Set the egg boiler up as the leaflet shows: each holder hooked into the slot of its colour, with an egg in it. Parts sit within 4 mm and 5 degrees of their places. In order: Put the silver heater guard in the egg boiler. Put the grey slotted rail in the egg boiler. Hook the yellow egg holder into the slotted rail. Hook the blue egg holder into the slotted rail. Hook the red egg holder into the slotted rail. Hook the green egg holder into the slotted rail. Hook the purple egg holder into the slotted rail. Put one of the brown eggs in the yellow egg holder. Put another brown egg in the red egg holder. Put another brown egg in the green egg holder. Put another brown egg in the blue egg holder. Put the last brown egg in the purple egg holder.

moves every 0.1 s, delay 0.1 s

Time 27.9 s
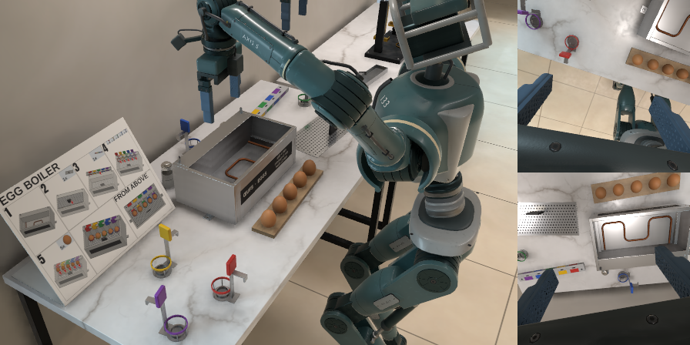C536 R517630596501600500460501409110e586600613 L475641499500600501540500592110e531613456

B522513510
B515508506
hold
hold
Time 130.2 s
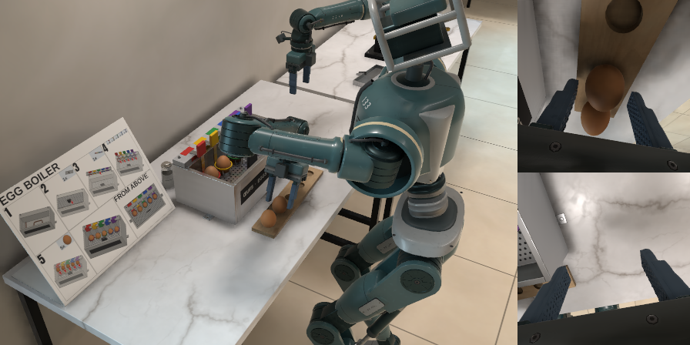C536 R531700640502600501552499586080e599645669 L511743543482592465588500453057e487661504

hold
L500500500500500500496
hold
L500500500500500500496
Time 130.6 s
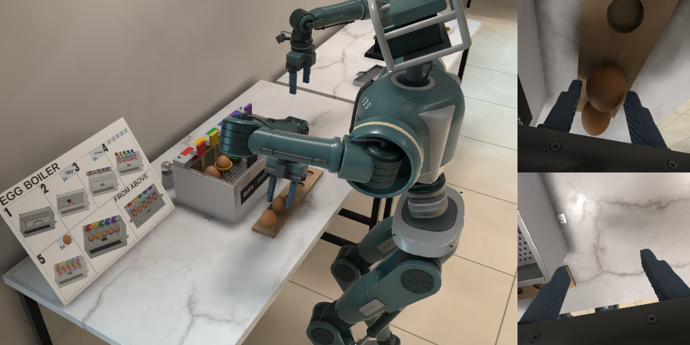C536 R531700640502600501552498586080e599645669 L511743543482592465588500453048e487661504

L500500500
L500500500500500500496
hold
L500500500500500500496
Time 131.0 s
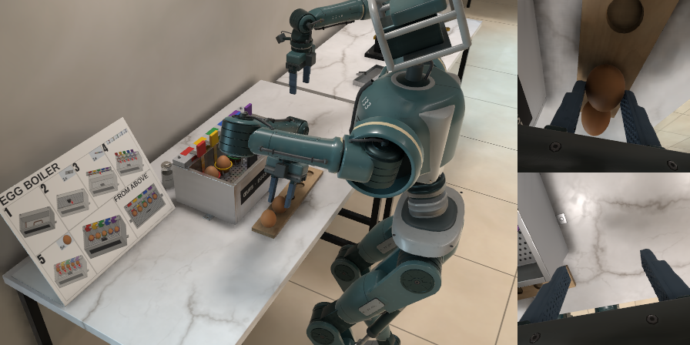C536 R531700640502600501552498586080e599645669 L511743543482592465588500453041e487661504

hold
L500500500500500500496
hold
L500500500500500500505
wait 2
L499486502500502500500e501488498
L498470505500504500500e503478498
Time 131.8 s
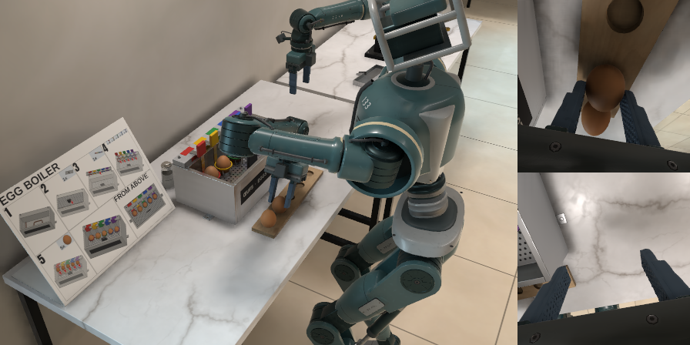C536 R531700640502600501552498586080e599645669 L511743543482592465588499452040e487661504

L496458509500507500500
L494452513500511500500
R500501500 L491449517500515500500
L490448522500519500500
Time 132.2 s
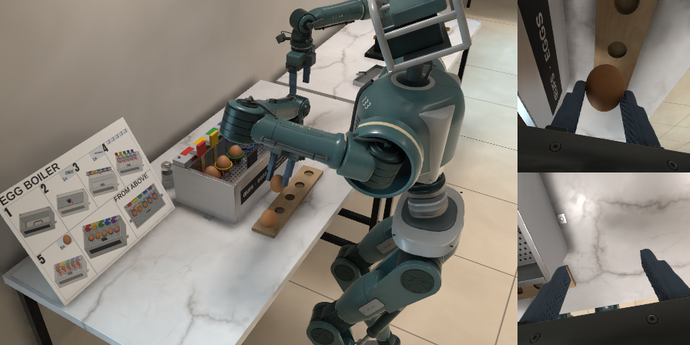C536 R531700640502600501552498586080e599645669 L509724548477592469581500441040e489651502

L488453527499523500500
L486460531499526500500
L484469535500529500500e507486508
L483477538501532500500e506491509
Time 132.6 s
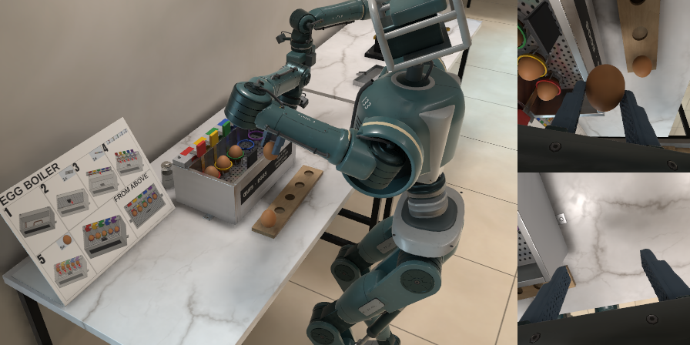C536 R531700640502600501552498586080e599645669 L504705560468592478555499417040e492642504

L482482540500534501500e504496509
L482484541500535501500e502500509
L483485542501535500500e501502508
L484486542501535500500e500504507
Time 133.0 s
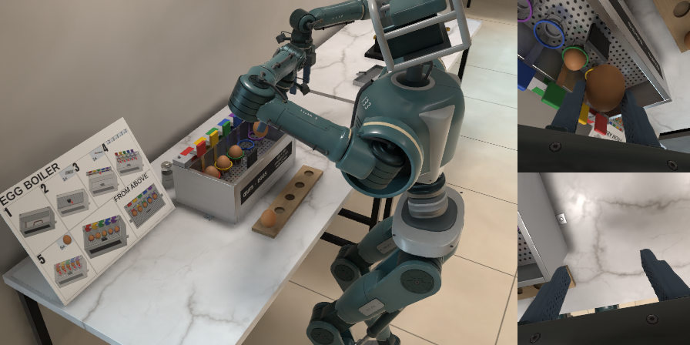C536 R531700640502600501552498586080e599645669 L496697577461592497509500400040e494639508

L485488540500534500500e500505508
L486492537500532500500
L489505530501526500500
L492520522501519500500
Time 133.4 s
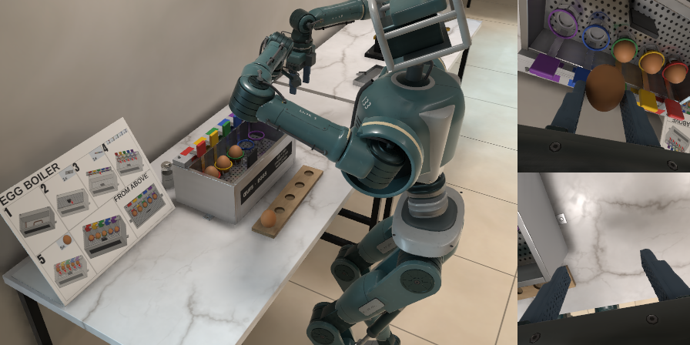C536 R531700640502600501552498586080e599645669 L490692593464592516462501408040e494642511

L495536513500511501500
L497547506
L498548503500501500500e495523503
L497543502e497519504
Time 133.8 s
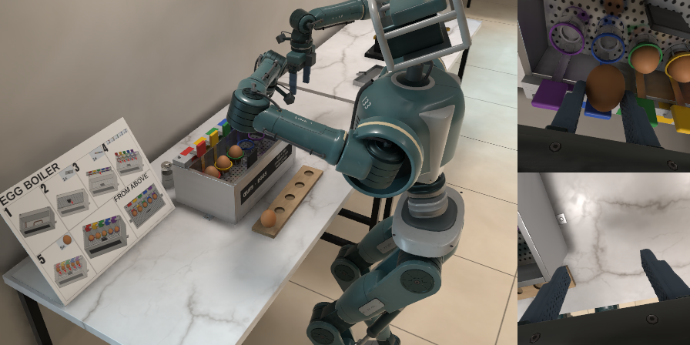C536 R531700640502600501552498586080e599645669 L488711599466592520450501414040e491653515

L496534502
L496526502
L497517502
L497510501
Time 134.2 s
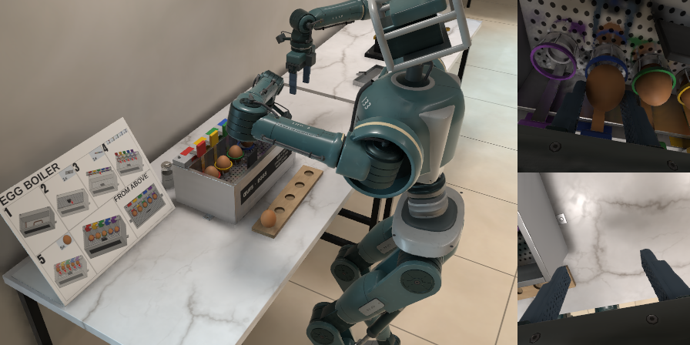C536 R531700640502600501552499586080e599645669 L486723599466592520450501414040e491659516

L499505500
hold
L500500500
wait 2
L499503500
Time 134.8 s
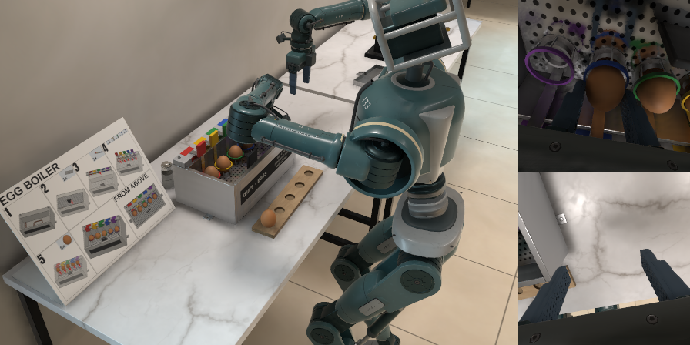C536 R531700640502600501552499586080e599645669 L486725600466592520450501414040e491660516

L499506500
L500506500
L500504500
hold
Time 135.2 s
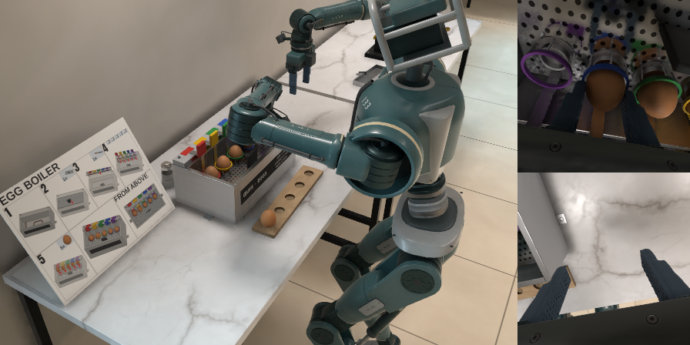C536 R531700640502600501552498586080e599645669 L485727600466592520450501414040e491661517

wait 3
L500501500
hold
hold
L500501500500500500510
L500501500500500500507
hold
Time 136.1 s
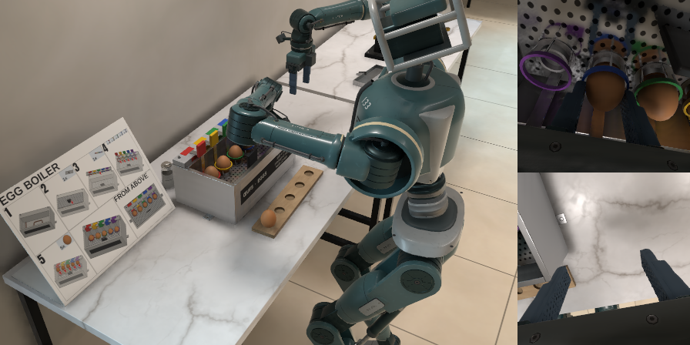C536 R531700640502600501552499586080e599645669 L485727600466592520450501414043e491661517

hold
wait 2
L501500501499500502500
L502499501498500505500
L502499501498500505500
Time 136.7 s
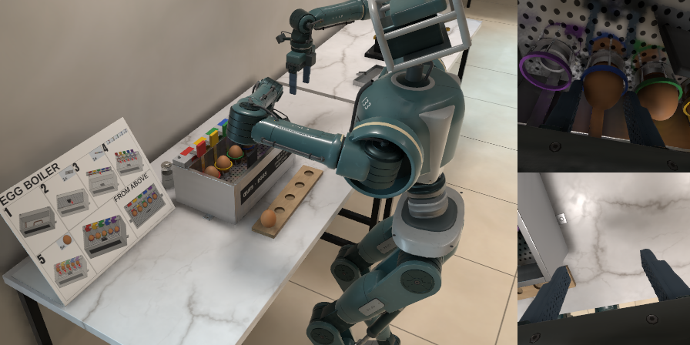C536 R531700640502600501552498586080e599645669 L486727600464591520450499413047e491661517

L502500501498500503500
hold
L500500500
hold
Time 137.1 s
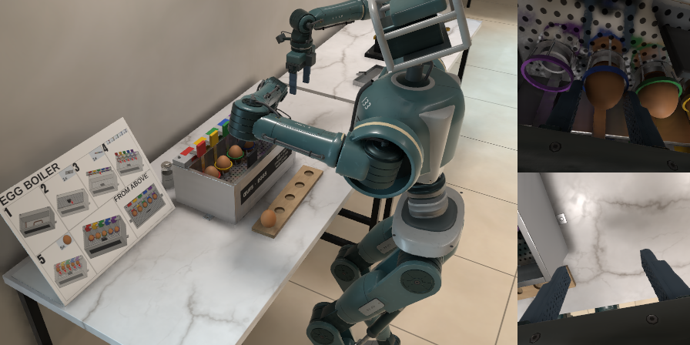C536 R531700640502600501552498586080e599645669 L486726600461590518450495414047e492660519

L500500500500500500496
hold
L500500500500500501496
L500500500500500500496
L500500500500500500496
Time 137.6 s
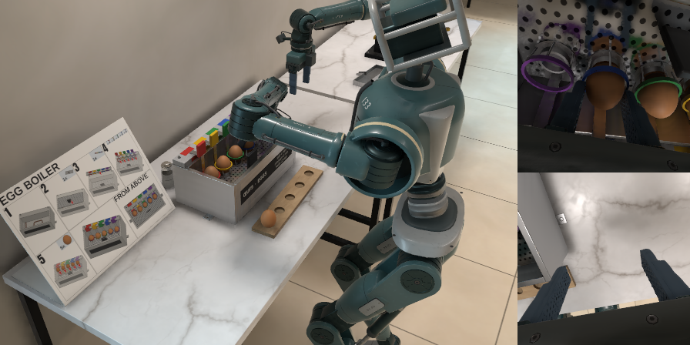C536 R531700640502600501552499586080e599645669 L486726600460590518450495414040e492660519

hold
L500500500500500500496
hold
L500500500500500500505
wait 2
L499498500501500499500
L499496500501500497500
